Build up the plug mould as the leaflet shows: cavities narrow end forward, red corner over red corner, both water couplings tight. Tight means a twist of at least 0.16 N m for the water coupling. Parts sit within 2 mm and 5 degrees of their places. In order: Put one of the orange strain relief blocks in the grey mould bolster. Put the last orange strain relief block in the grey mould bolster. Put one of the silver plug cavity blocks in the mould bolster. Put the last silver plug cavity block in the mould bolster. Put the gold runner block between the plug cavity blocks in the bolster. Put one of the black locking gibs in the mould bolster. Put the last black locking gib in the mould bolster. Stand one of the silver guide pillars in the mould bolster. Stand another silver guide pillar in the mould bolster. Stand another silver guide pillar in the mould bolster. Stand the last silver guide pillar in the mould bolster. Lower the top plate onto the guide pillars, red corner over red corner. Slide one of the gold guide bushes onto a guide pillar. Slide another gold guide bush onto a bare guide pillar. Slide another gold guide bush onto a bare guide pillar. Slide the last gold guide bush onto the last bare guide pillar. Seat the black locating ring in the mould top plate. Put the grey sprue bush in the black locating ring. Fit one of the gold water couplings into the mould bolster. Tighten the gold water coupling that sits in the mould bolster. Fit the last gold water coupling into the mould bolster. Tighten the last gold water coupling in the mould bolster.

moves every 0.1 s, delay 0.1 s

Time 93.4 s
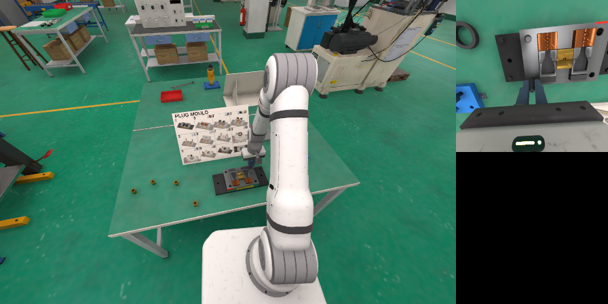C550 R533689384500600501402500479011e534547341

R500500499500500500510
hold
hold
hold
hold
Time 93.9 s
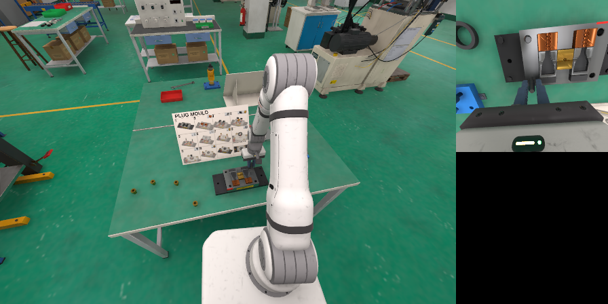C550 R533689384500600501402500479020e534547341

hold
hold
R500500500
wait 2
R500493500
R500486500
R501477500
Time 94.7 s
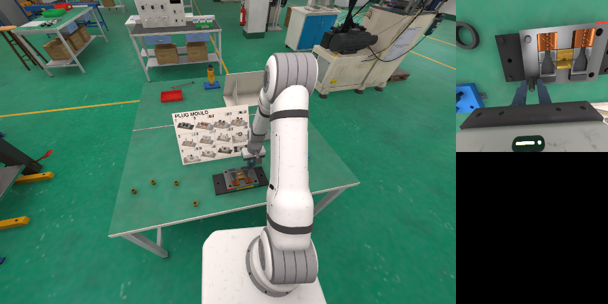C550 R532687384500600501402500479021e534547341

R503473502500500500507
R514474509
R527478517
R538486524
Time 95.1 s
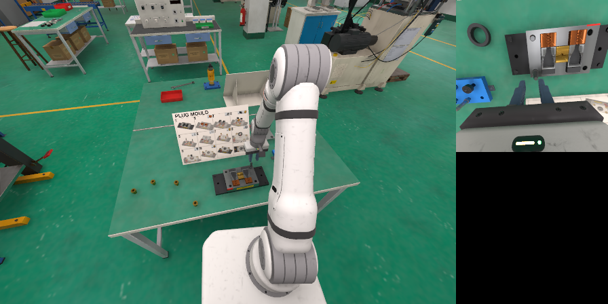C550 R536677387500600501402500479028e536541335

R544492528
R546498529
R546501529
R546502529
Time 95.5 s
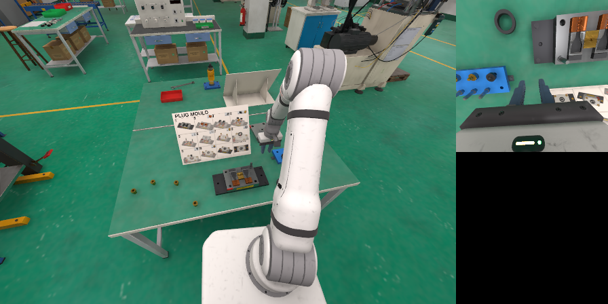C550 R554674398499600501402500479028e545544337

R546503529
R546504529
R545505528499500499500
R543507526
